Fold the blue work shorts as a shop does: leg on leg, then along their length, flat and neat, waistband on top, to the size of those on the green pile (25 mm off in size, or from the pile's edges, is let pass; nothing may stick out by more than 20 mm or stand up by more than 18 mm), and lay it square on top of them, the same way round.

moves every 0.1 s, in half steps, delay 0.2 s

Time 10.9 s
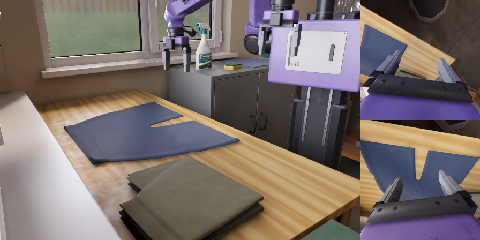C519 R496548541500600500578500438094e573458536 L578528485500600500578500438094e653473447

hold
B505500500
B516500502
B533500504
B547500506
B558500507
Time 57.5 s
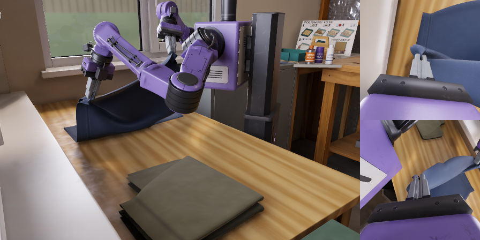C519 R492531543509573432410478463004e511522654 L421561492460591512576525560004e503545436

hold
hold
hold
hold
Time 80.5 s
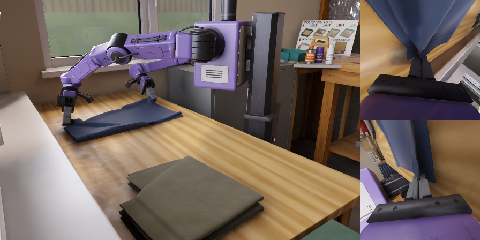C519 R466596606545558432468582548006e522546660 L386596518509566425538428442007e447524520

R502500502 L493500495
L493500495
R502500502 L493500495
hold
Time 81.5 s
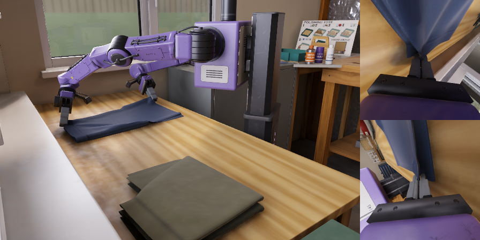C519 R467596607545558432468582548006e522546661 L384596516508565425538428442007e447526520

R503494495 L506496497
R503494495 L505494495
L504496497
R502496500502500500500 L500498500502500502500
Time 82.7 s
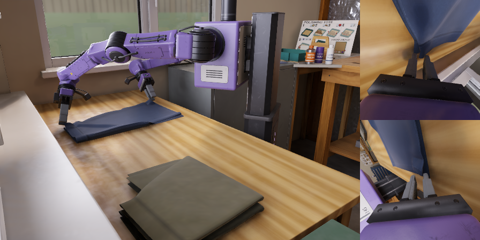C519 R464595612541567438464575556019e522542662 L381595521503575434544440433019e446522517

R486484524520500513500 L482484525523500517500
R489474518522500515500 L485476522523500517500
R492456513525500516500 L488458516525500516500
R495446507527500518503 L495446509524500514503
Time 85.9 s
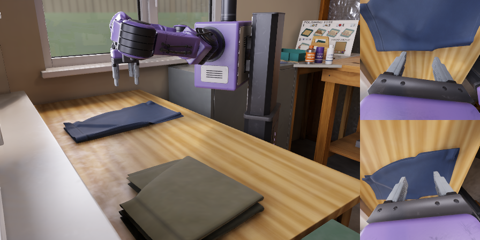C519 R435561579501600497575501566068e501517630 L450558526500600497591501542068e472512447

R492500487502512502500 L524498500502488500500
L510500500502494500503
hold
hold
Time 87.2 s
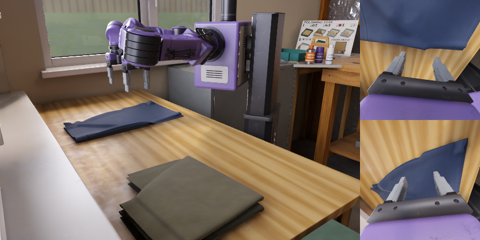C519 R431570575500600500583500555068e500521622 L458568526501600499583500555071e475517444

R493588497 L505594503
R494586499 L507592503
R494580499 L507586503
R496572499 L505576503
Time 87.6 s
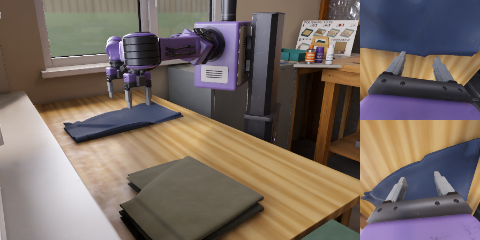C519 R430586574501600500583499555071e500529620 L459585526501600499584500554071e474519445

R496558499 L505560503
R498542498 L505544503
R498524498 L502524502
hold
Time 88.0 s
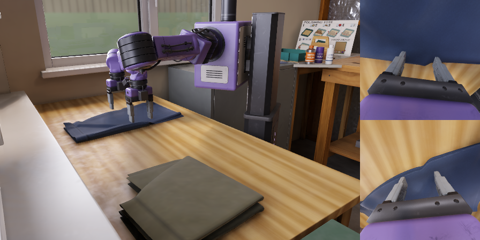C519 R429596574501600500583499555071e500534617 L460596527501600499584500554071e472519447

R500502500 L500502500
hold
hold
hold
R502506500 L500506500
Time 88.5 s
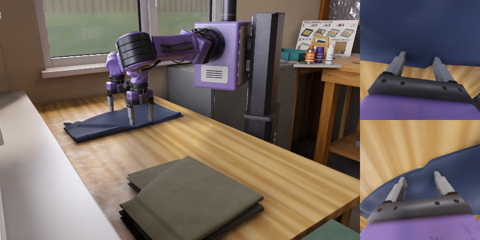C519 R429599574500600500583500555071e501535616 L460598527500600499584500554071e471519447

R502512500 L500512500
R502516498 L500516500
R500516498 L500516500
R500512498 L500514500
R500510500
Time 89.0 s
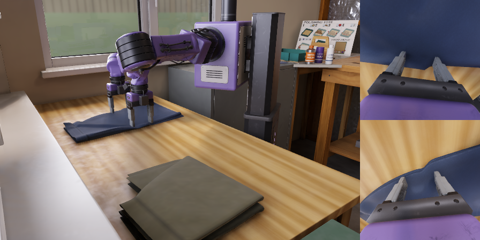C519 R429600574501600500583500555071e501536616 L460600527500600499584500554071e470519448

R500508500
R500506500500502500500 L500506500
hold
R500506500500500500496 L500504500502500500496
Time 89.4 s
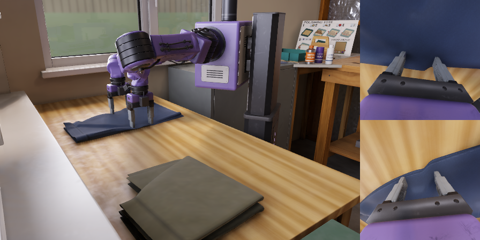C519 R429601574500600500583500555071e501537615 L460601527500600499584501554071e470519448

hold
L500506500502500500497
hold
R498506500500502500495 L500504500500500498497
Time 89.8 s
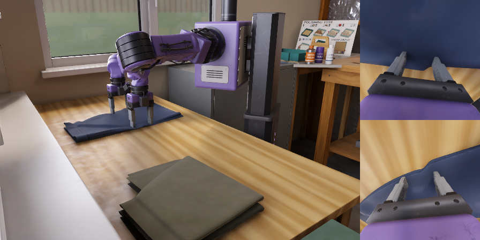C519 R429601574500600500583500555068e501537616 L460601527500600500584501554067e470520448

hold
R498506500500500500496 L500506500500500498496
hold
R500508502500500500495 L500506500500500498495
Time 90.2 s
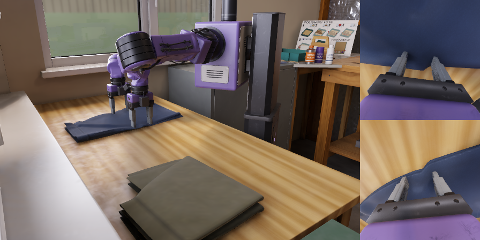C519 R429601574500600500584500555060e501537616 L460601527500600500584500554059e470519448

R498506502 L500504500
R498506502500500500495 L500504500500500500495
L500506500
R500506500500500500496 L500506500502498500496
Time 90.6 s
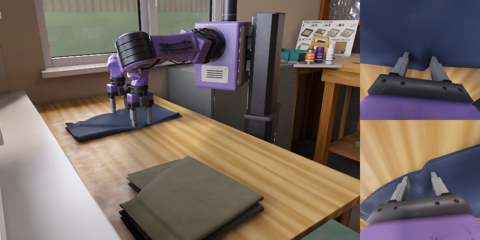C519 R429601574500600500584500555051e501537616 L460601527500600499584500554050e470519448

hold
R498508500500500500495 L500506500502500498495
L500504500500500498500
R498506500500500500495 L500506500500500498495
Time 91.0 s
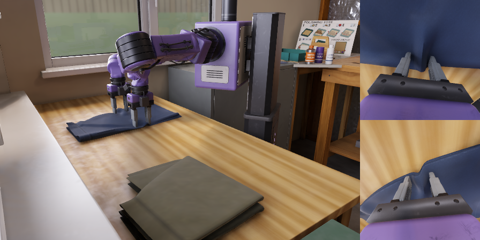C519 R429601574500600500584500555043e501537616 L460601527499600500584500555042e470520448

hold
R498506502500500500496 L500506500500500498496
hold
R500508502500500500495 L500504498500500500495
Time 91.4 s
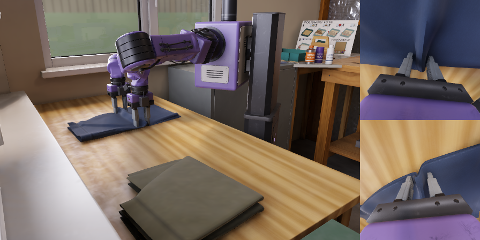C519 R429601574500600500584500555035e501537616 L460601527500600500584500554035e470519448

hold
R500508500500502500495 L500506500500500500495
R498506500
R498506500500500498495 L500506500500500498495
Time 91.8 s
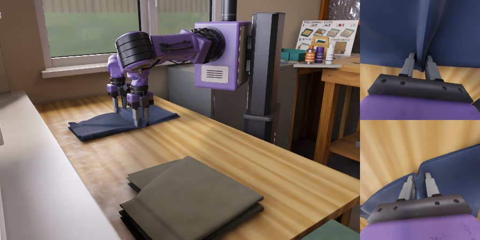C519 R429601574500600500583500555031e501537616 L460601527499600500584501554030e470519448

hold
R500508502500500500495 L500506500502500498494
hold
R498508502500500500495 L502506500502498500494
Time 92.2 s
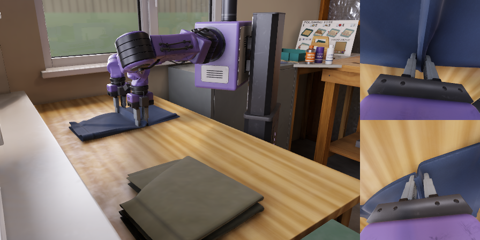C519 R429601574500600500584500555022e501537616 L460601527500600499584501554023e470519448

hold
R498506502502500498495 L500506498500500498494
L500506498500500498500
R498508500500500500493 L500506498500500498493
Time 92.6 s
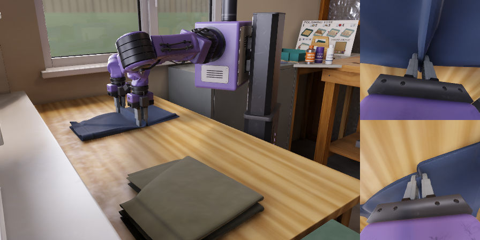C519 R429601574500600499584500555014e501537616 L460601527499600500584500555014e470520448

R498508500500500500493 L500506498500500500493
R498506502500500500494 L500506498500500500494
R498506502500500500494 L498506498500500500495
R498508502500500500495
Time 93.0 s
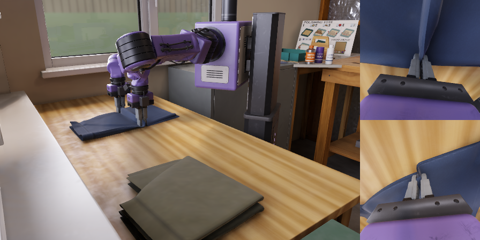C519 R429601574500600499583500555011e501537616 L460600527500600500584500554009e470520448

hold
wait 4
R498504500 L500502498
R498494500e500488498 L500492498e498486502
R498476502e500472500 L500476498e498470502
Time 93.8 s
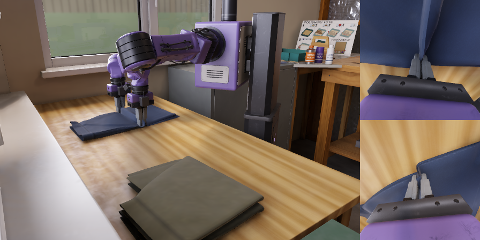C519 R429601574500600499583500555011e501537616 L460600527500600500584500554007e470520448

R500456502e500454500 L500456498e498454500
R500438502e500444502 L500440500e502446498
R502434502e498440502 L502434500e502444498
R500438502e500440500 L502438500e500444500
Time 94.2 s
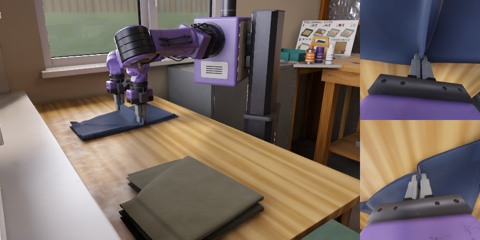C519 R429595574500600500583500555010e501530616 L460594527500600500584500554007e471513448

R500444500e500444500 L502444500e500444500
R498444500e500444498 L500446500e498446500
R500444500e500444500 L500446500e498446500
R500446502e500444500 L502446500e498444500
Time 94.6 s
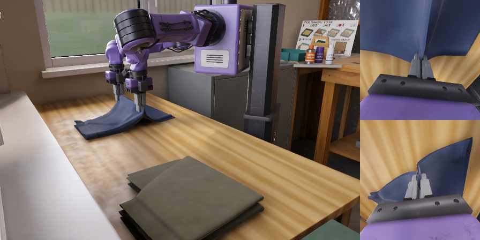C519 R429585574500600500583500555010e501522616 L460584527500600500584500554007e471505447

R500454502e500448498 L502452500e496444503
R500466500e501460496 L500464500e495452505
R500482500
hold
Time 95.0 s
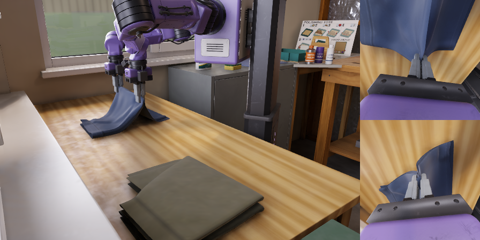C519 R429576574500600500583500555010e501512616 L460575527500600500584500554007e471495448

hold
L502498500
hold
hold
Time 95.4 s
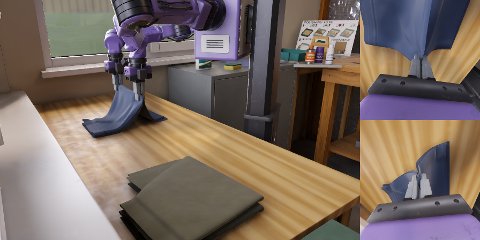C519 R429575574500600500583500555010e501510616 L460574527500600500584500554007e470492448

hold
R500490502 L498490502
R499480506 L499480504
R497466509 L497468509
R496458511500502500500 L496460513
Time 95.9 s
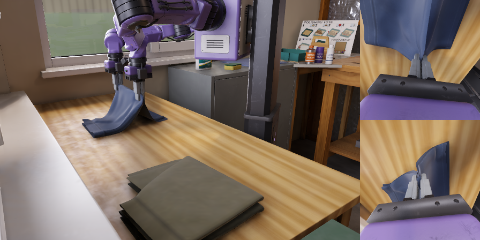C519 R429573574500600500583500555010e501509616 L459573527500600500584500554007e470492448

R494452511 L494454513
R496450511 L496452511498500498500
R495450509502500500500 L495452509
R499450506 L497452507
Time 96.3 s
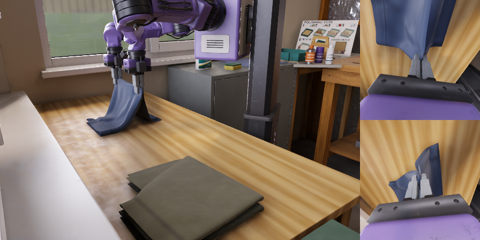C519 R428567576500600500584500554010e500506618 L459566529500600500584500554007e470490448

R499450504 L497452505
R498450502 L498452502
R498450502 L498450502
R498448502 L501448504
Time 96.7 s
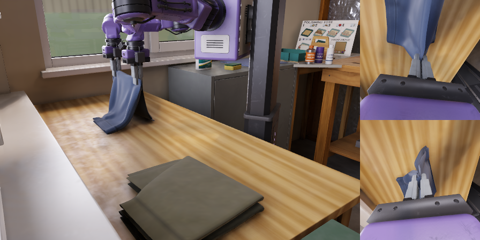C519 R427558577500600500584500555010e500502619 L458558530501600499584500555007e470488449

R500450502 L500448502
R500448502 L500450502
R500450502 L500452500
R500450500 L500450500
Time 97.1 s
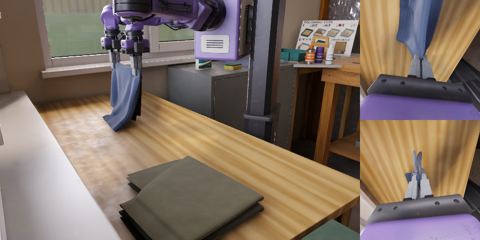C519 R427549577500600500584500554010e499497619 L458549531500600499584500554007e471487448

R500450500 L500450500500498500500
R502450500 L500450500
R502450500 L500450502
R502452500 L502452502
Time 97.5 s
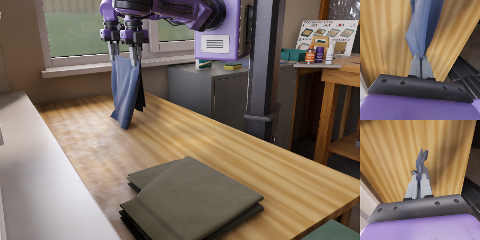C519 R427540577500600500584500555010e499492619 L458540531500600500584500555007e471485448

R500454500 L502454502
R500458502 L502460500
R500466500 L500466500
R500476500 L500474500
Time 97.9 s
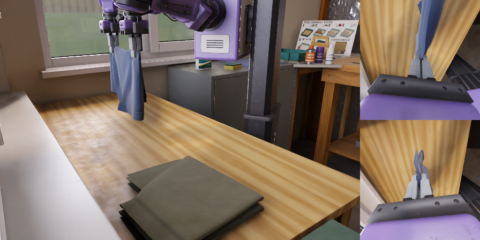C519 R427531577500600500584500555010e500486617 L458531531500600500583500555007e471482448

R502486500
hold
L500498500
hold
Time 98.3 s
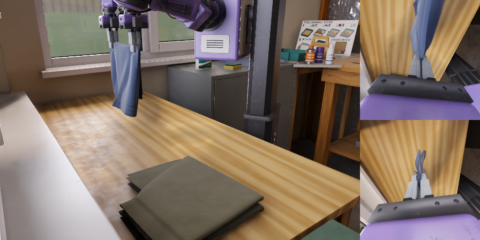C519 R427528577500600500584500555010e500484617 L458528531500600500583500555007e471481449

hold
hold
hold
hold
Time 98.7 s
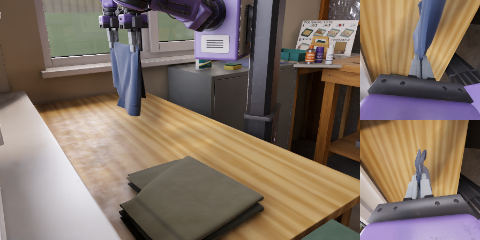C519 R427528577500600500584500555010e500484617 L458528531500600500583500555007e471481449

hold
hold
hold
hold
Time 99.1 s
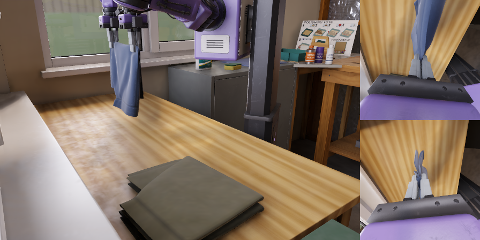C519 R427528577500600500584500555010e500484617 L458528531500600500583500555007e471481449

hold
hold
hold
hold
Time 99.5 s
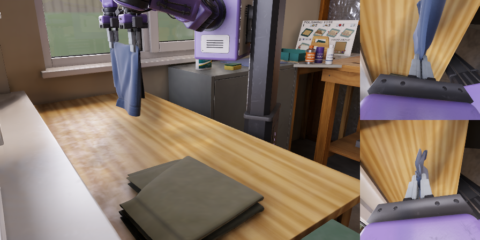C519 R427528577500600500584500555010e500484617 L458528531500600499583500555007e471481449

hold
hold
hold
hold
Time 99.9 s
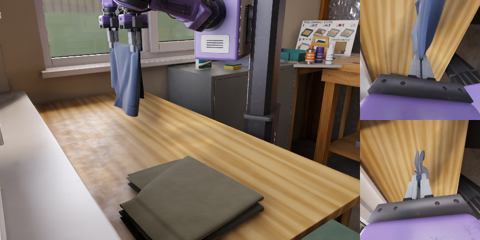C519 R427528577500600500584500555010e500484617 L458528531500600500583500555007e471481449

hold
hold
hold
hold
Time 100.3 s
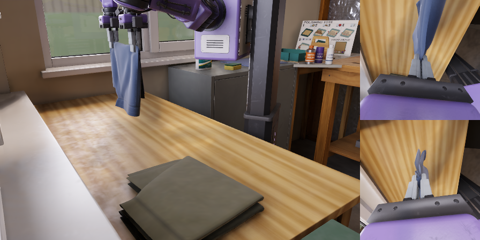C519 R427528577500600500584500555010e500484617 L458528531500600500583500555007e471481449

hold
hold
hold
hold
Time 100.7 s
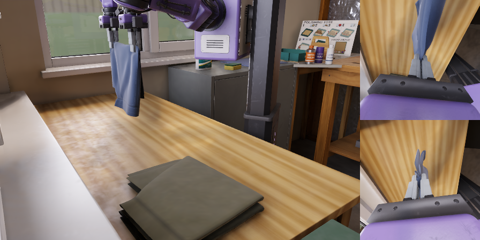C519 R427528577500600500584500555010e500484617 L458528531500600500583500555007e471481449

hold
hold
hold
hold
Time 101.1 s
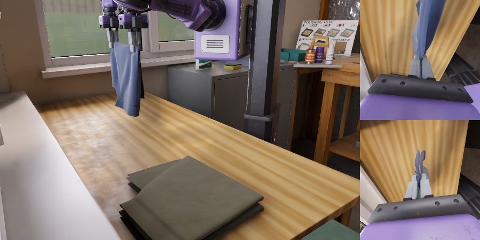C519 R427528577500600500584500555010e500484617 L458528531500600500583500555007e471481449

hold
hold
hold
hold
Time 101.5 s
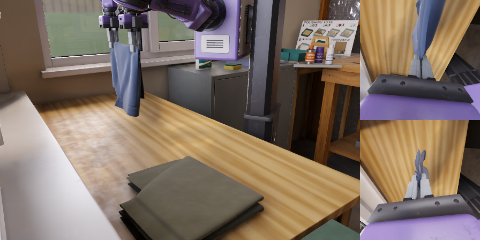C519 R427528577500600500584500555010e500484617 L458528531500600500583500555007e471481449

hold
hold
hold
hold
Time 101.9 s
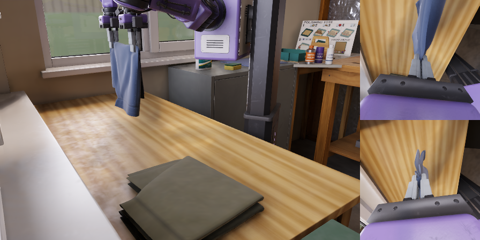C519 R427528577500600500584500555010e500484617 L458528531500600500583500555007e471481449

B499500501
B493500509
B479500526
R504496497 L506498497 B464499546
R511492490 L513496490 B451497561
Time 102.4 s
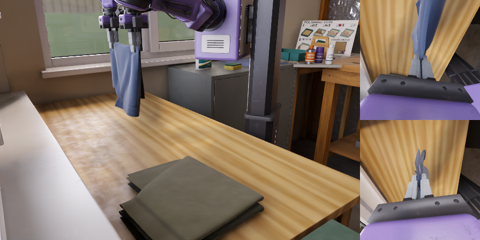C519 R427528575500600500583500556010e500484616 L459528529501600499583500556007e473481448

R514490486 B446497567
B447497564
B456498553
B470499537
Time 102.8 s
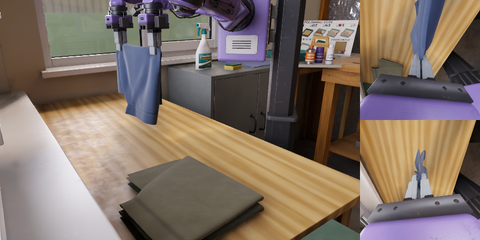C519 R444528544500600501573499568010e507484599 L483528504500600500572500569007e505481429

R490504512 B486499516
B497500507
R491504505 L491502505 B502500511
R496502503 B503500523
